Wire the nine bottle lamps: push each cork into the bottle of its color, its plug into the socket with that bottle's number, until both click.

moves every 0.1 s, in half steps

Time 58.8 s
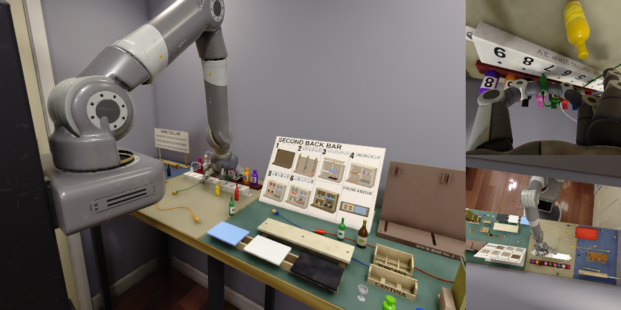C514 R494588504510580560402499518006t500484657i530613666m500514659r470613666e478443424

R500502500t500514492i500492505m500477486r500492505
R502508499i500492505r500492505
R501512497i500492505r500492505
R502516499i500492505r500492505
R501518497i500492504r500493504
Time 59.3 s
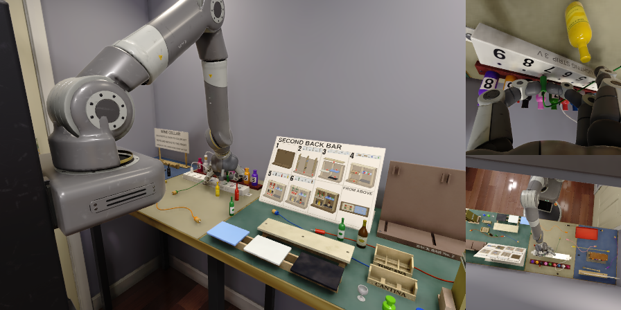C514 R494589504510579560402499518006t500484657i530602674m500514659r470602673e478444425

R501520497
R501522497
R499520498498500501500i500497501r500498500
hold
Rr500498501
Rt500512494m500480489r500498501
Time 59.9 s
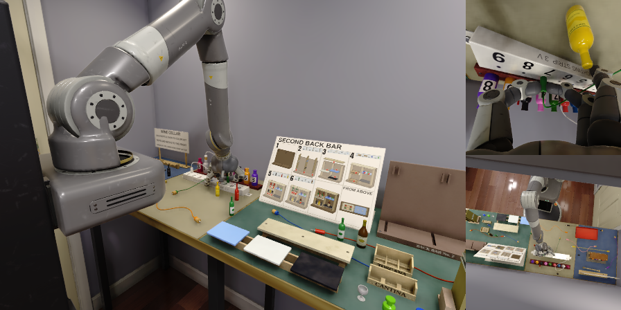C514 R494591504510579560402499518006t500484657i530595676m500514659r470597675e479445425

Rt500505498m500491496r500499500
R499510498t500499500i500501500m500499500r500501500
Rt500498500m500501500
Rt500497500m500503500
Rt500496500m500504500
Rr500499500
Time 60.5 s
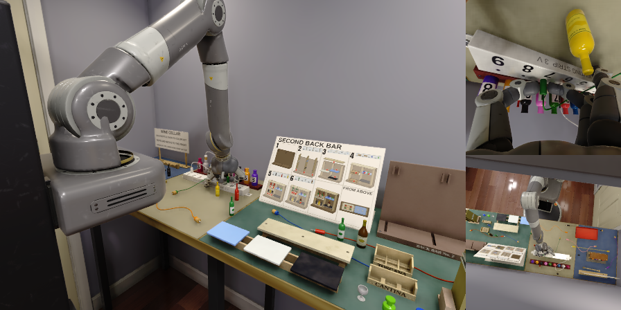C514 R494592504510580560402499518013t500481657i530596676m500517659r470598675e479445426

R500500500i500501499r500501499
Rt500498501i500515492m500501501r500513492
Ri500520488m500501501r500520488
Ri500522486r500519488
Rr500515489
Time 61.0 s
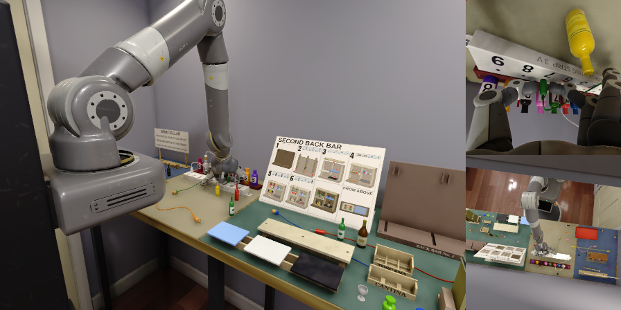C514 R494592504510580560402499518017t500479657i530617664m500519660r470616664e479445426

R500496500t500496500i500510492m500504500r500509492
R499480498t500492500m500508500r500506494
R497460495498500501500r500504497
R483444488490502503500i500502498
R468442485480506505500
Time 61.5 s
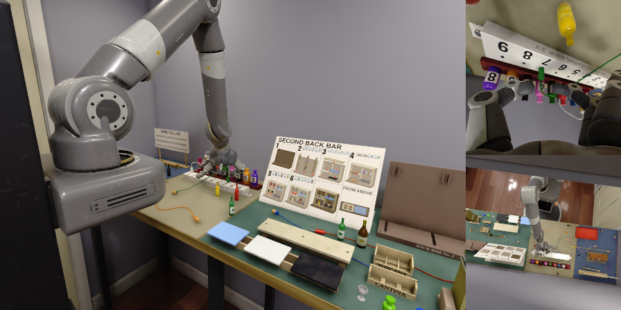C514 R492582502510583556402499519032t500471657i530623658m500527660r470625656e476438421

R454462485471510508500
R448488486467510510500i500503498
R449502488468510512500t500500501
R449504488466510513500i500502498
R449504488466510513500
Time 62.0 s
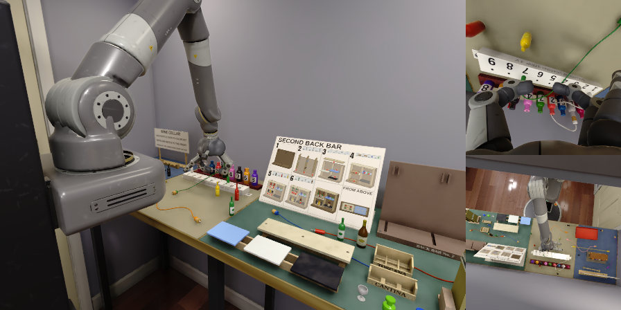C514 R478580497505596528404496529033t500471658i530625657m500527660r470624658e464433421

R446506487466510513500r500501499
R446506487467508514500e485518528
R448506486468508516500
R449504488468510516500
R449506488468508516500
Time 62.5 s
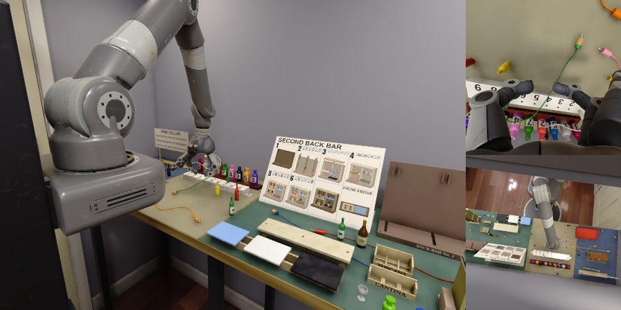C514 R463581493492600498408494539033t500471658i530625657m500527660r470623658e461437428

R447506489469508518500
R448506486469508518500
R450506485469508518500
R448506486470508520500
R448508486470508520500
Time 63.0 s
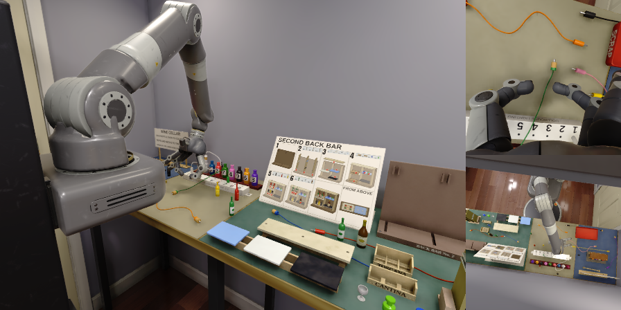C514 R448583488474592471413491548033t500471658i530625657m500527660r470623658e462448438

R451512487471508519500
R453526488474508520500
R458542488478506518500
R474548493486504512500
R490542498
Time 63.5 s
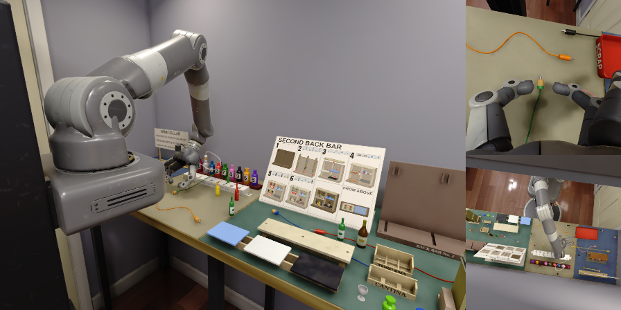C514 R438592485460580455417489555033t500471658i530625657m500527660r470623658e464464447

R499522498
hold
R502500499
hold
R500502500t500504500m500496501
R500512500500498500500t500505500
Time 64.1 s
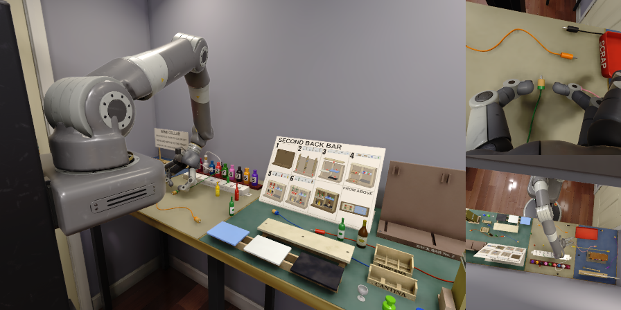C514 R438594485460580456417489555032t500471658i530625657m500527660r470623658e465466448

R500524500502496499500m500495500
R500526500t500504500m500494500
R500522500m500494500
R502512499t500503500m500495500
Rt500503500m500495500
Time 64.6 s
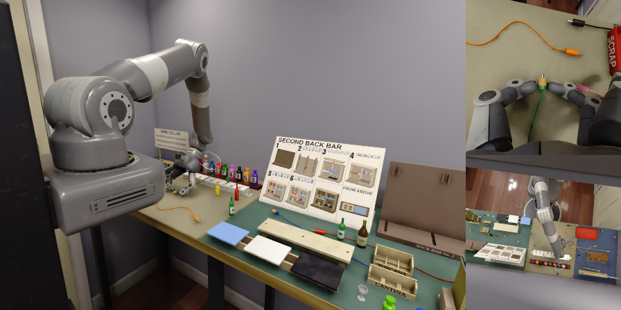C514 R438599485461581456416489553018t500477658i530625657m500518660r470623658e465470449

Rt500503500m500494499
Rt500503501m500495500
Rt500503501m500495500
Rt500504500m500495500
Rt500500499m500498499
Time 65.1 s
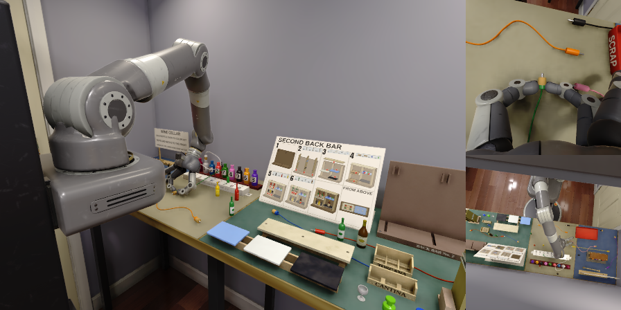C514 R438599485461581456416489553009t500480658i530625657m500513661r470623658e465470449

Rt500506496i500495504m500489493r500499501
Rt500511494i500493506m500481487r500495504
Rt500514492i500493506m500477484r500491507
Ri500492506r500491507
Rt500516491i500492506m500476484
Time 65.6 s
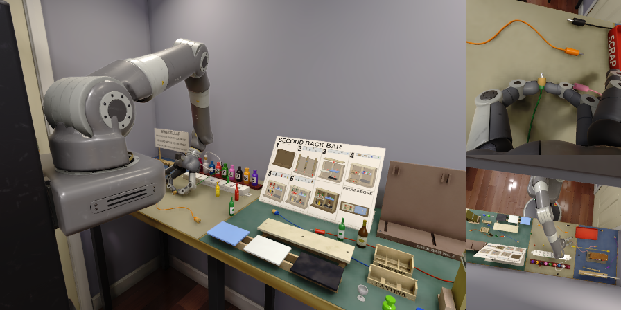C514 R438599485461581456416489553008t500480657i530617663m500512660r470619662e465470449

R499498498i500492506r500492506
R501480497i500492505
R505462502503498496500i500492505m500475483r500492506
R514450511511496490500t500514493i500492505m500478486r500492505
R524450517518494487500t500510495i500492505m500483490r500492505
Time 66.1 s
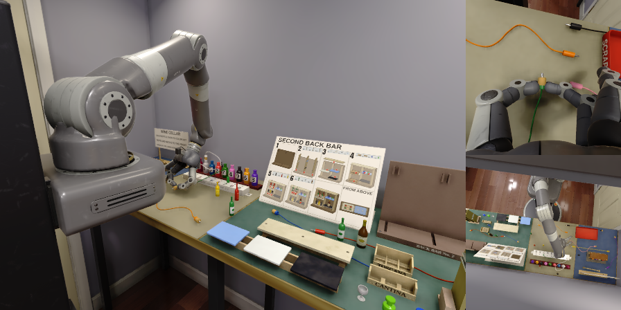C514 R439592486464584459415489552008t500481658i530605671m500512660r470610668e464463446

R533460521523492484500t500507496i500492505m500487493r500492505
R537470524529492481500i500495503r500492505
R537476524530492480500i500498501r500493504
R537478524529492483500t500508495i500501499m500485491r500496502e480448470
R538480526529490483500t500510495i500501499m500483490r500499500
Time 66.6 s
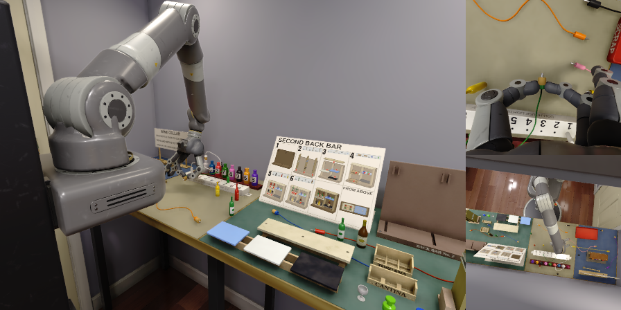C514 R450584493481596481410491543008t500481658i530598675m500512661r470599675e460447438

R538480526531490482500t500511494i500500499m500482488r500499500
R535478525532490484500t500510495i500498501m500483490r500498501
R537478524533490486500t500511494i500497501m500481488r500497501
R537480524533490486500t500510494i500495502m500482489r500497501
R537480524533492486500t500511494i500497501m500481488
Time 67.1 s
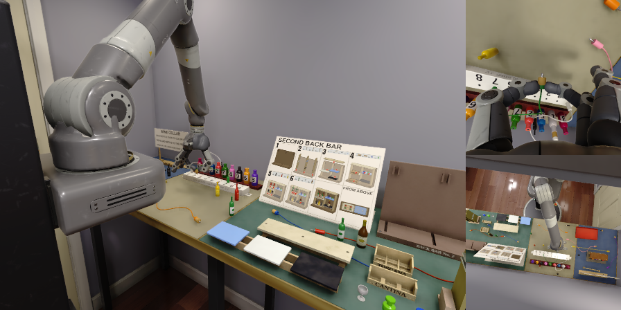C514 R460578501497599510405494531008t500481658i530596676m500512661r470596676e457436429

R537478524534492487500t500513493m500478486r500498501
R537478524535490489500t500515492m500476484
R537480524535488489500t500515491m500475483
R538480526533490490500t500514492i500499500m500477485
R537480524533490490500t500513492m500478485
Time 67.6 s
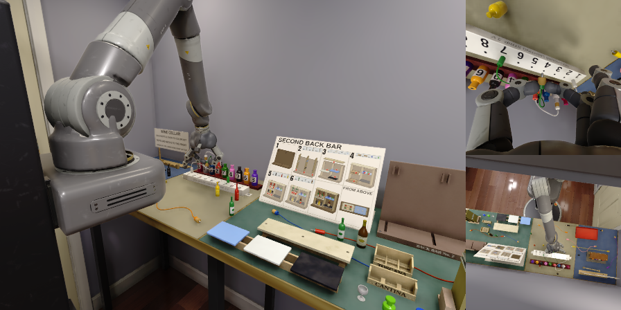C514 R471572509504591541402496521007t500481658i530594676m500512661r470594677e459431421

R539480523535490489500t500514492
R537480524536490491500t500513492
R537480524535488494500t500515491i500501500m500476483
R538480526535488494500m500475482
R538482526536488495500
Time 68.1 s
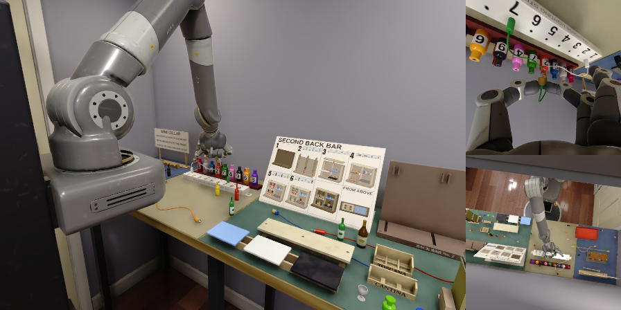C514 R481566516505573568400499509007t500481658i530594676m500512661r470594677e469432418

R537486529536488495500
R535494534532490497500e568544502
R527510540526492498500
R520522539519494497500
R508528534
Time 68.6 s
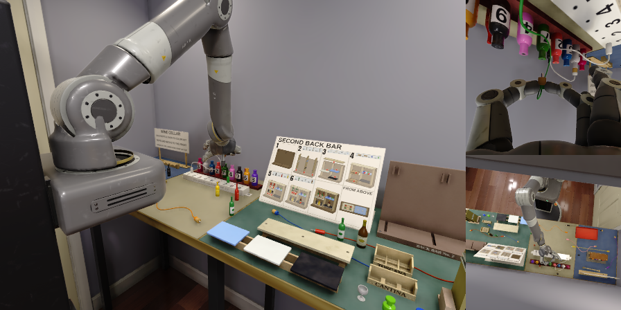C514 R489565525501554584400500501007t500481658i530594676m500512661r470594677e484443420

R501524524t500514491m500477484
R499512512501500502500t500515490m500475482
Rt500513492i500499500m500478485r500499500
Rt500510494i500497501m500483489r500497501
Rt500507496m500487492
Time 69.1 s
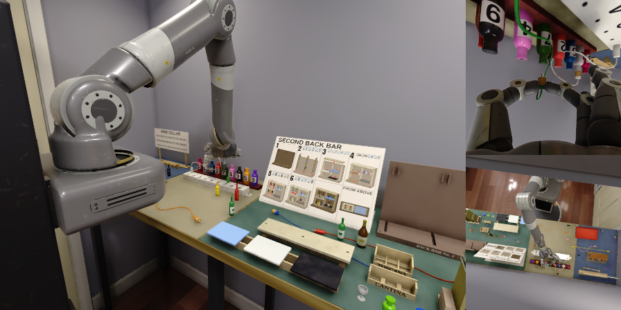C514 R489569530500552586400500500007t500481658i530593677m500512661r470593677e486447423

R500504500i500499500r500499500
R500510500501500497500i500501500r500501499
R500514500r500502499
R500516500
R500514500
